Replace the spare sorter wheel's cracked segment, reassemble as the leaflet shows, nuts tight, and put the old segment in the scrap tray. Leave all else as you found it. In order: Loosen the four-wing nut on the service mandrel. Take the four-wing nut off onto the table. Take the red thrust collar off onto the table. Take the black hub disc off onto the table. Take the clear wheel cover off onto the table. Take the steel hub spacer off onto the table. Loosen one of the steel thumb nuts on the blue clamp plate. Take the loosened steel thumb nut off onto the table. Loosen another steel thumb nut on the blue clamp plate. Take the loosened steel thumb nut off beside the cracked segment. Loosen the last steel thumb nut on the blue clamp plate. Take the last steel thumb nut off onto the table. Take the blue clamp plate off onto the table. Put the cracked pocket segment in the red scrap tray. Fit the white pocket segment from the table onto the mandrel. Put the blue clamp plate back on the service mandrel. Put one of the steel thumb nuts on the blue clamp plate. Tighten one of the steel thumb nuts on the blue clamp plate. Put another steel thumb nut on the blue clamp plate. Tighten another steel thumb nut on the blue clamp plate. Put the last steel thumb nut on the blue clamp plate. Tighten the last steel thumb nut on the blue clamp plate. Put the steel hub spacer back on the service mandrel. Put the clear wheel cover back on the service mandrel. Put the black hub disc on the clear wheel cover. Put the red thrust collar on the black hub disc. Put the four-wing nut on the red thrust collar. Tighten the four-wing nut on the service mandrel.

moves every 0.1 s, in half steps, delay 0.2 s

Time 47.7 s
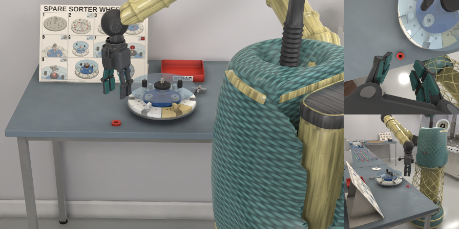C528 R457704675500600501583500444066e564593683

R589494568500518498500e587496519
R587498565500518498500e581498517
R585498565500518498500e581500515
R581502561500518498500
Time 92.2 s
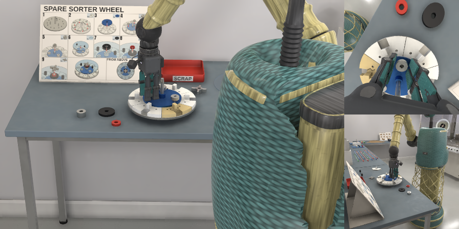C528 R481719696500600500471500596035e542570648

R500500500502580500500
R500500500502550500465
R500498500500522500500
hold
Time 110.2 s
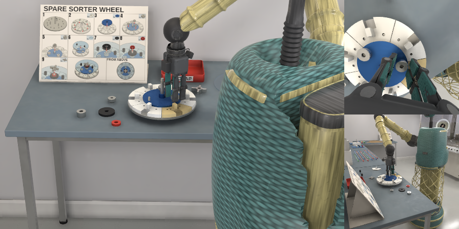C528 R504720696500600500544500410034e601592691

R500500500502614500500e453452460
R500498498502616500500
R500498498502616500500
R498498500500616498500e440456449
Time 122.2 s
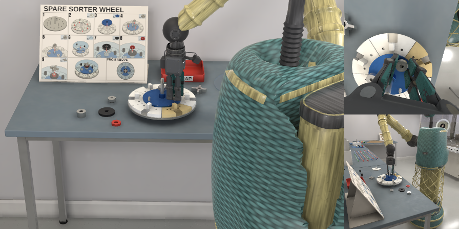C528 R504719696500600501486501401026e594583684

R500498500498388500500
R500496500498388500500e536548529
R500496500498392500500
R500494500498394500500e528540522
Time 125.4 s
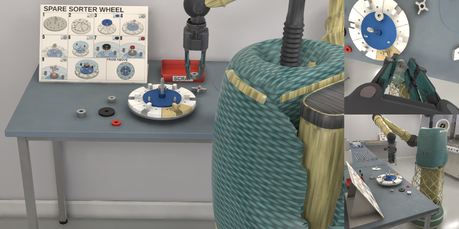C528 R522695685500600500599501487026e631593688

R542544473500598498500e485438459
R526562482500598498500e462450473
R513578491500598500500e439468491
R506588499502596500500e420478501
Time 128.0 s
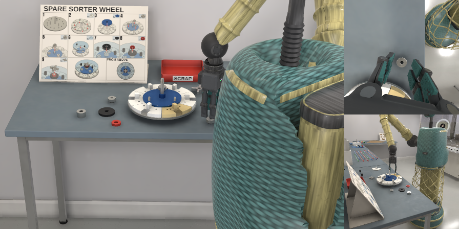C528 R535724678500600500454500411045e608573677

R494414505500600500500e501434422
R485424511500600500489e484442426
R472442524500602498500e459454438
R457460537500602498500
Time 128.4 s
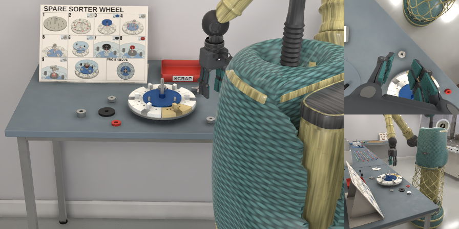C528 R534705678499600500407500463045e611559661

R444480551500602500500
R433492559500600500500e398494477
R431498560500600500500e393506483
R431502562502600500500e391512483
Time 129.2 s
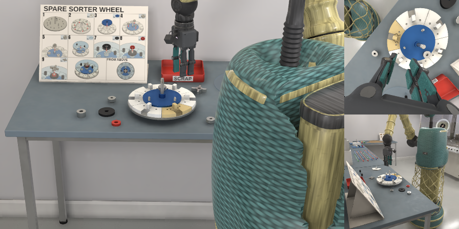C528 R509698701500600499460501592034e573554646

R437506553504590500500e403536482
R450510544504580500500e417534485
R474520524502562500500
R493528509502542500500
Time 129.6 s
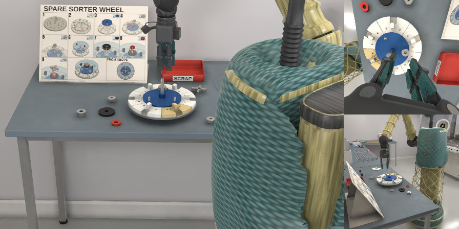C528 R494699713500600499529500596034e551561642

R500524500502522500500
R502514500
hold
hold
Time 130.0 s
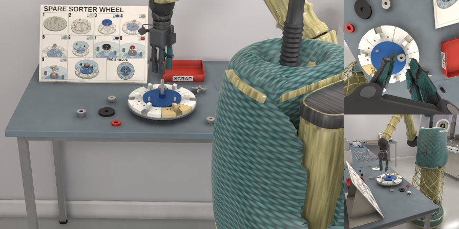C528 R492703716500600500554500584034e541566641

hold
hold
hold
R500518498
R502538498
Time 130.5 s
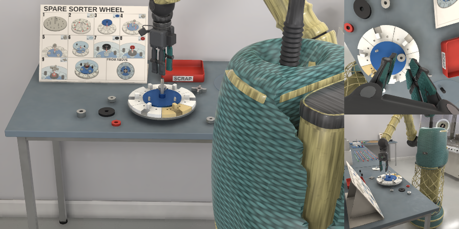C528 R492704716500600500553500585034e541566641

R502558498
R500568498
R500556500
R500538500e498518520
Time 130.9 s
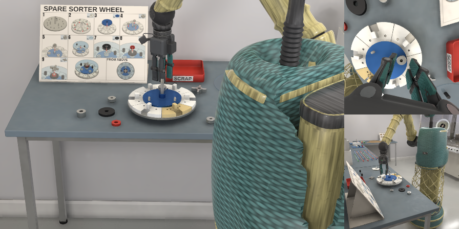C528 R493713715501600500553500585034e538569643

R500516498e505508512
Re502502504
R500498500
R500500500500500502466
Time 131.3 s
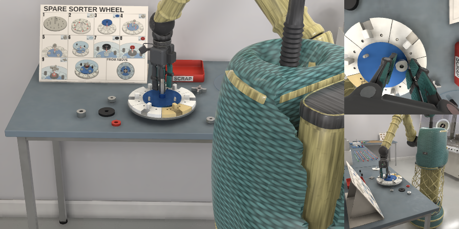C528 R493720715501600500553500585034e536574648

hold
hold
hold
hold
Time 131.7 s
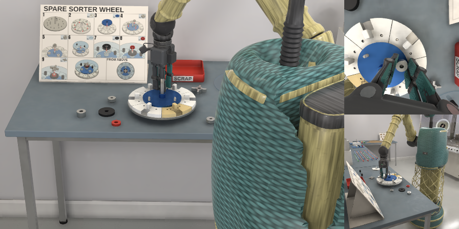C528 R493720715500600500553500585026e537574648

hold
R500498500500478500500
R500498500500450500500
R500498498500418500500
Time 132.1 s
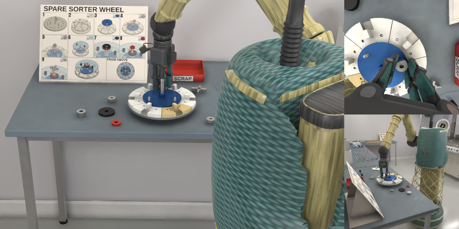C528 R493720715500600500552500586026e537574648

R502498498500394500500e558498549
R502498498498386500500
R502498498498384500500e571508560
R502498498498382500500
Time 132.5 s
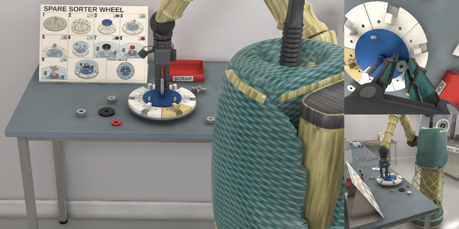C528 R493720715500600500490500599026e545573655

R502498498498384500500
R502498498496384500500e575524562
R502498498496384500500
R502498498496384500500
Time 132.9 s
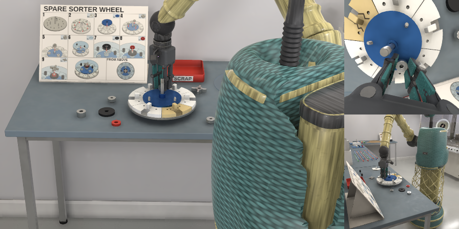C528 R493720715500600501417499556026e559575666

R502498498496384500500e569540558
R502498498496384500500
R502498498498384500500e562546553
R502498498498384500500
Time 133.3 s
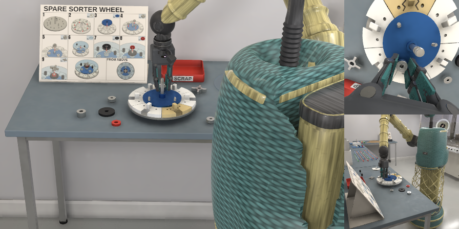C528 R493720715500600501404500473026e573581678

R502498498498384500500e552548545
R502498498498382500500
R502498498498384500500e545548538
R502498498498388500500
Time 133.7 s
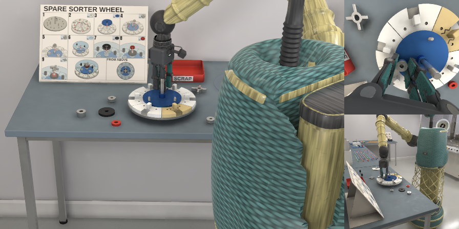C528 R493720715500600501460501409026e585591688

R502498498498388500500e536546529
R502498498498390498500
R502498498498390498500e528544524
R502498498498392498500
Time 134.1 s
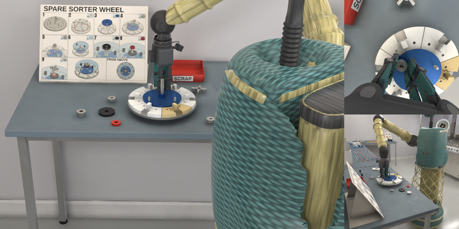C528 R493720715499600501542501409026e593600695

R502498498496392498500
R502498498496394498500e519536518
R502498498498396498500
R502498498498394500500e517532513
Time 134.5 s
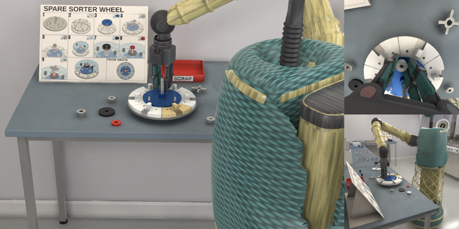C528 R493720715500600500595500468026e599608699

R502498498498394498500
R502498498498396498500e513530511
R502498498498394498500
R502498498498396498500e509524509
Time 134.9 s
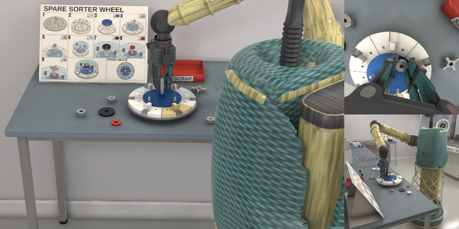C528 R493720715500600500590500544026e602614702

R502498498500414500500
R502500498500436500500
R502500498498466498500e502512504
hold
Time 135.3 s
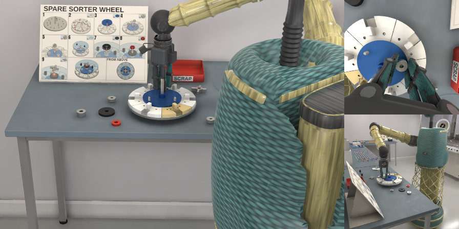C528 R493720715499600500541500591026e605620704

hold
R502500498500500500510
R502500498500500500508
hold
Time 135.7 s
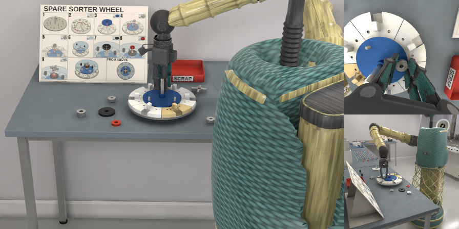C528 R493720715500600500531500595026e605621704

hold
R496500496500504498500
R496498498500524500500
R498498498500550500500
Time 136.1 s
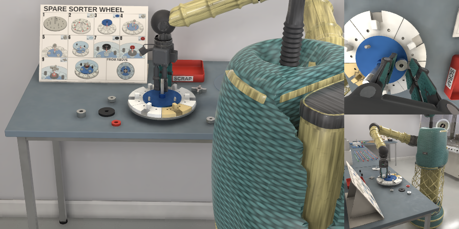C528 R493720715500600500532500595034e606621704

R500500500500576500500e492486495
R498500498500596500500
R498500500500604500500e489476491
R502498500502606500500
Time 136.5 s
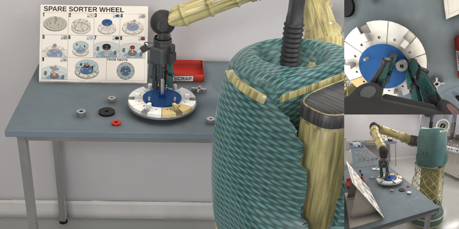C528 R493720715500600500569500573034e604619704

R502500500500606498500e489474489
R500498500500606500500
R500500498500606500500e485472489
R500498500502606500500
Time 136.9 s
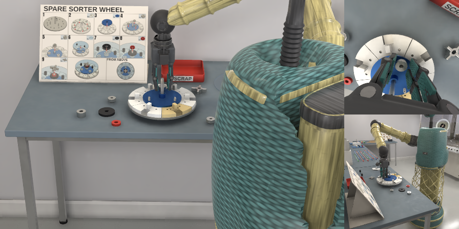C528 R493720715500600500600500502034e601613701

R500498498502606498500e479468484
R498498498500608500500
R498498500500610500500
R500498500502610500500e472462478
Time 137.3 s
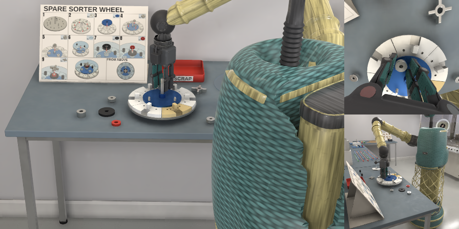C528 R493720715500600500571500430034e597606698

R500498498502610500500
R500500500500610500500
R500498500500610500500e462460471
R500498500500612498500
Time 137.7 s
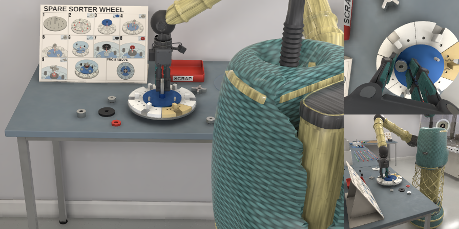C528 R493720715500600500497500400034e592598693

R500500498500614498500e455460466
R498498498502616500500
R500500500502618500500e449458458
R500498500500616500500
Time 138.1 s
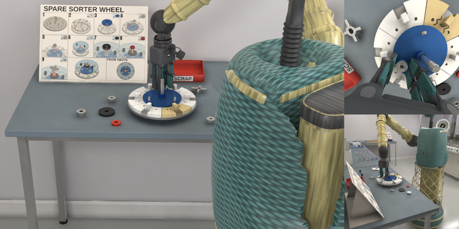C528 R493720715500600500423500436034e583589686

R500500500500614500500
R498498500502614498500e438466449
R498498498502616498500
R500498498500616500500
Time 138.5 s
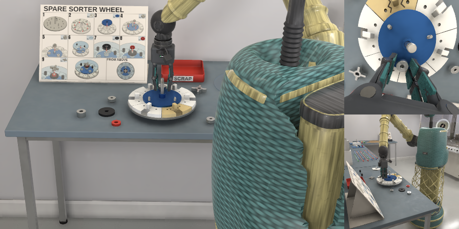C528 R493720715500600500402500518034e571580677

R500498500500616500500e436478445
R500500500502616500500
R500500500502616498500e434488444
R498498498500616498500
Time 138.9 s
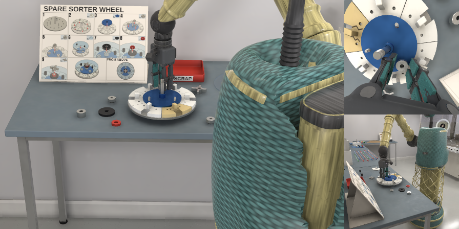C528 R493720715500600499450500587034e558575665

R500498500500612500500
R500500500502594500500
R498500500502568500466e461502467
R500500498502538500500
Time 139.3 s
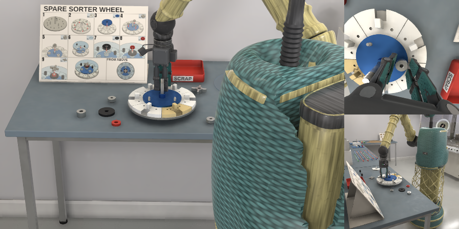C528 R493720716500600499532501595034e543573653

hold
R500500500
R500500500498496498500
R500500500498478498500
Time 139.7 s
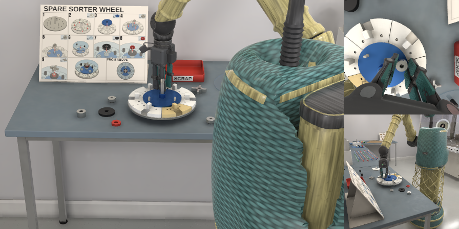C528 R493720715499600500554500584026e538573648

R500500500500452500500
R502500500500422500500e549498540
R502500500500398500500
R502500500498386502500
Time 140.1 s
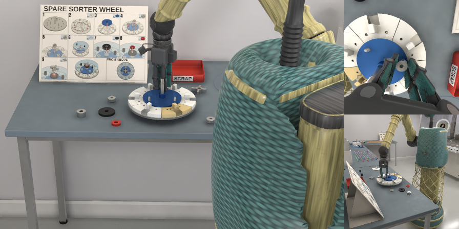C528 R493720715500600500532500595026e540573650

R502500500498384502500e573508562
R502500500498382500500
R502500500496384500500e575520562
R500500500496384500500
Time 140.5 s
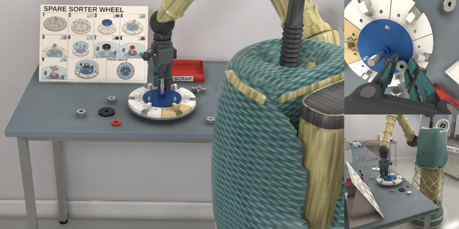C528 R493720715500600501450499587026e553574661

R502500500496384500500e573532562
R502500500496384500500
R502500500498384500500e565540558
R502500500498384500500
